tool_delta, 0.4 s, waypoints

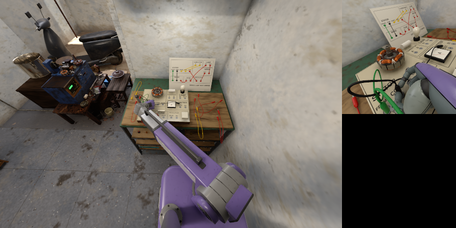R -200 746 647, -42 69 59, 87 14 46, 0, tips 18 36 104, 20 61 104, 7 32 70, -7 29 64, -17 31 56. Base. Head 2 55. Camera 1666, 0 82 58, 100 0 0

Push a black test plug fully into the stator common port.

R500500500500500500504t500495500i498504501m500503515r499502511l499501512
